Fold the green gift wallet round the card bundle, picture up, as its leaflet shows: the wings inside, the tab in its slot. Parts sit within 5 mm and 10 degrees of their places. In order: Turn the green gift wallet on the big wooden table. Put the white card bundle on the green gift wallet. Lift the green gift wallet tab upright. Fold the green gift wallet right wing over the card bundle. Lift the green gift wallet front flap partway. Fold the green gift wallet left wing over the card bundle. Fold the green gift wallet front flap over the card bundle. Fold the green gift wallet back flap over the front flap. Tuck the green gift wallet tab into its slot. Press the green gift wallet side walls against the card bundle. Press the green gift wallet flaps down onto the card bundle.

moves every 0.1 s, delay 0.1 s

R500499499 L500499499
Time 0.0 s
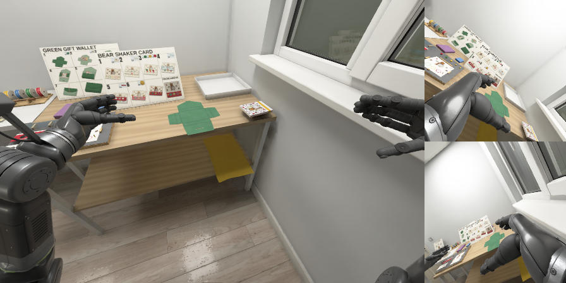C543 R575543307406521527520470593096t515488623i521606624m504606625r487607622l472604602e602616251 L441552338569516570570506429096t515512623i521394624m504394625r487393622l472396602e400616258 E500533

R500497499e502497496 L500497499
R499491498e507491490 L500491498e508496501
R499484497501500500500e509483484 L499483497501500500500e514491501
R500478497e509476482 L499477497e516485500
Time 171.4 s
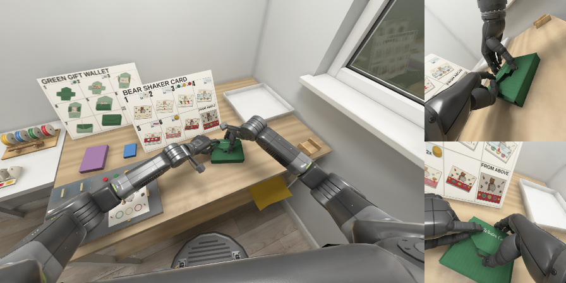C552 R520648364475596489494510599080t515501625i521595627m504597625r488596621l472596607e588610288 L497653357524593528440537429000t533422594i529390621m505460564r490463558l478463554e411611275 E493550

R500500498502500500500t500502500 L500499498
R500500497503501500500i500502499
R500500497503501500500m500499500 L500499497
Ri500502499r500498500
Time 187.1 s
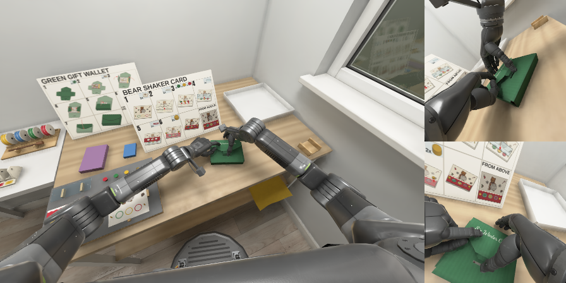C552 R519650364474596490495509599096t515491624i521604625m504604625r488604622l473601604e588610287 L497653354523593528440537429000t533422594i529391622m505460564r490463558l478463554e411613273 E493550

R500497493i500497501m500501500
R500497494m500499500r500499500
Rt500499500
hold
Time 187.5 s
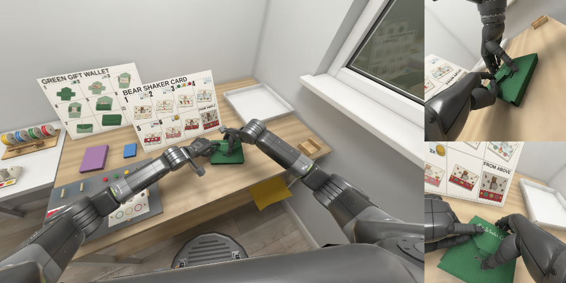C552 R519649362474596490495509599092t515494625i521601626m504602625r488601622l473599605e589610287 L497653354523593528440537429000t533422594i529390622m505460564r490463558l478463554e411613273 E493550

Rt499498499
hold
hold
hold
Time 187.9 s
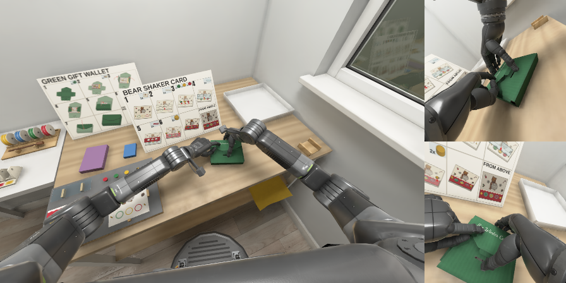C552 R519649362474596490495509599093t515493624i521601626m504601625r488601621l473599605e589610287 L497653354523593528440537429000t533422594i529390622m505460564r490463558l478463554e411613273 E493550

hold
Rt499502501r500498500l499500500
Rt500507501i500498500m500499500
Rt500512502i500496501m500497500r500497500l499499501
Rt500513501i500495501 L500499498
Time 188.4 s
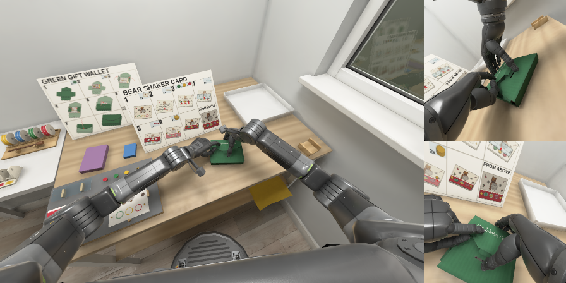C552 R519649362474596490495509599091t515494625i521600626m504601625r488600621l473598606e589610287 L497653354523593528440537429000t533422594i529390622m505460564r490463558l478463554e411613273 E493550

Rr500497500l500499500 L500499497
R499500499t500508500i500496500m500498500r500497500l500498501 L499499497
Rt500507500i500495500m500497500r500496500 L499499497
R499501500t500507500l500498501 Li500501500
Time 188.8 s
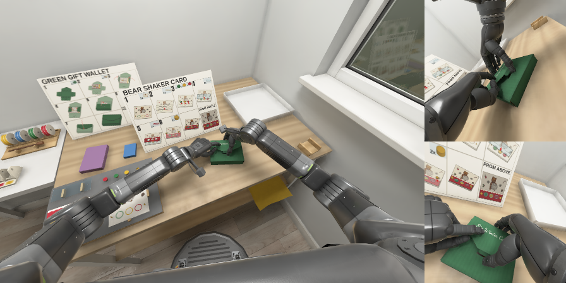C552 R519649362474596490495509599080t515502625i521597626m504598625r488596621l472596606e589610287 L497653353524593528440537429000t533422594i529390621m505460564r490463558l478463554e411613273 E493550

Rt501509500i500495500m500497500r500497500l500497501 L500500498
Rt501510500m500497500r500497500
Rt501511500l500498501
Rt500511500i500496500m500497500r500497500l500498501
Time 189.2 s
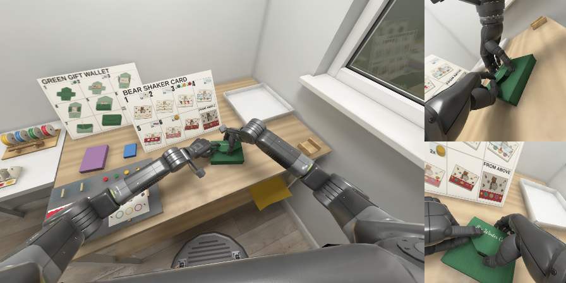C552 R519649362474596490495509599076t515503625i521594626m504594625r488593621l472593608e589610287 L497653353523593528440537429000t533422594i529390621m505460564r490463558l478463554e410613272 E493550

Ri500495500r500497500
Rt500507500i500497500r500498500l500498501
Rt500505500i500498500l500498501
Rt500503500i500499500m500499500 Li500501501
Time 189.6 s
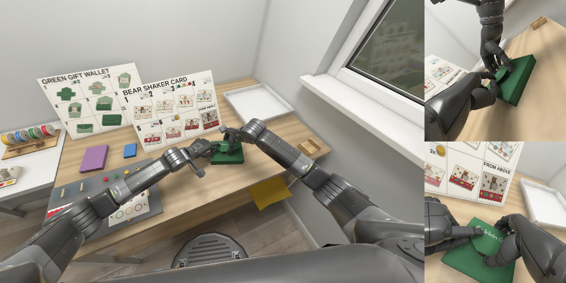C552 R519649362474596490495509599074t515504625i521592626m504592625r488591621l472591609e589610287 L497653353524593528440537429000t533422594i529390621m505460564r490463558l478463554e410613272 E493550

R500500498t500502500r500499500 L499500499
R500500497i500499500m499500500 L499500498i500502501
Rt500501500i500499500 L500500497
Li500501500
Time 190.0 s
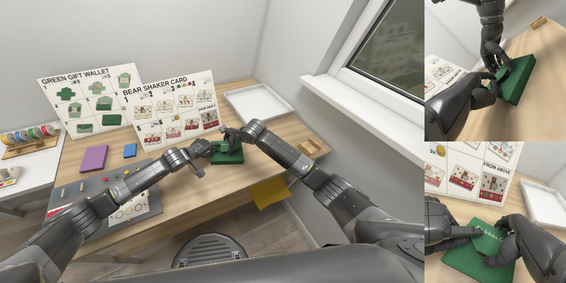C552 R519649362474596490495509599074t516504625i521593625m504593625r488591621l472590609e589610287 L497653352524593529440537429000t533422594i529389621m505460564r490463558l478463554e410613272 E493550

Ri500499500m501500500 Li499502500
L500500499
Rt499500500
Li500503501
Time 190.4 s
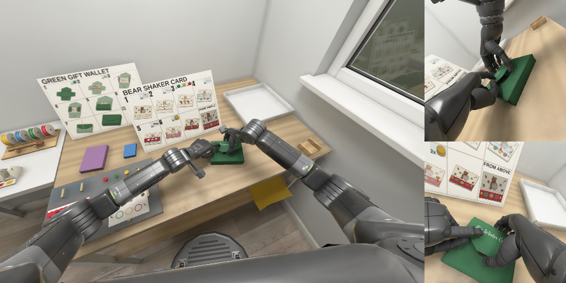C552 R519649362474596490495509599075t516503624i521593625m504593625r488591621l472590609e589610287 L497654352524593528440537429000t533422594i529389621m505460564r490463558l478463554e410614272 E493550

hold
Ri500500501 Li500504502
hold
hold
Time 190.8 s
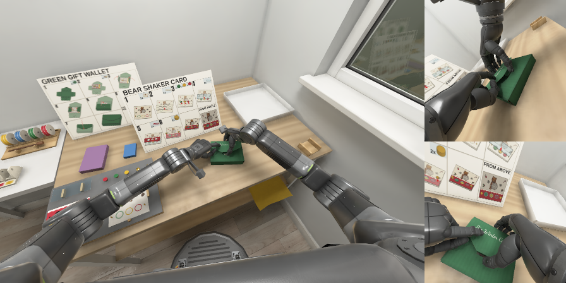C552 R519649362474596490495509599076t516503624i521594626m504593625r488591621l472590609e589610287 L497654352524593528440537429000t533422594i529390621m505460564r490463558l478463554e410614272 E493550

Ri500499499
hold
hold
Rt500501500r500499500
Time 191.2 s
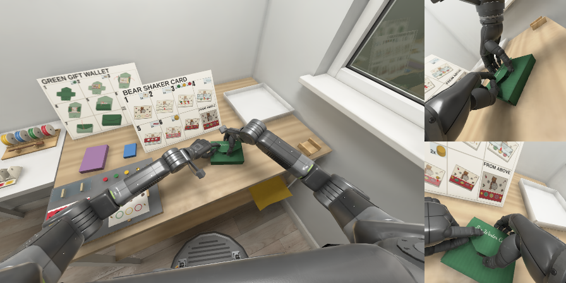C552 R519649362474596490495509599076t516502624i521593625m504593625r488591621l472590609e589610287 L497654352524593528440537429000t533422594i529390621m505460564r490463558l478463554e410614272 E493550

Rt500501500i500500501r500500501
Rt500499500i500501501m500501500r500501500l500501500
Rt500499500i500501501m500502500r500501500
hold
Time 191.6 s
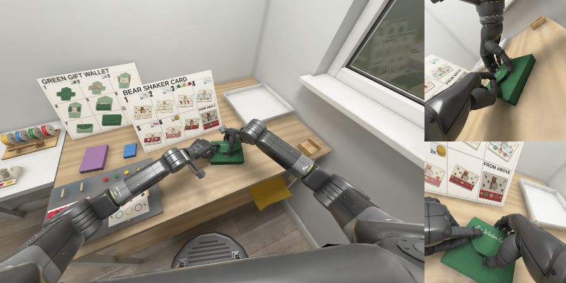C552 R519649362474596490495509599077t516502624i521594626m504593625r488592622l472590609e589610287 L497654352523593528440537429000t533422594i529391622m505460564r490463558l478463554e410614272 E493550

R499500499i500499500 Li500501500
Rt500499500i500498500
Ri500497500
Li500499500
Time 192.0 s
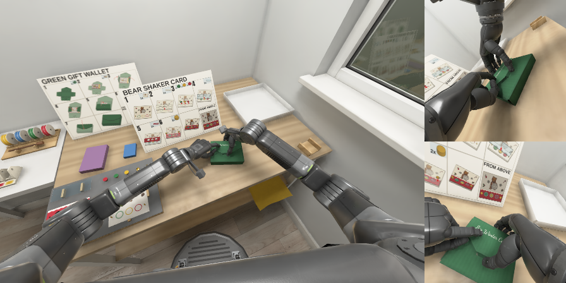C552 R519649362474596490495509599078t516501624i521594626m504595625r488593621l473590609e589610287 L497654352523593528440537429000t533422594i529392622m505460564r490463558l478463554e410614272 E493550

hold
Ri500498500 Li500499500
Rt499501500i500502499m500498500l500504498
Rt499505501i500501500m500499500r500497500l500502499 L500500499
Rt500510501i500498500m500498500 L500500498
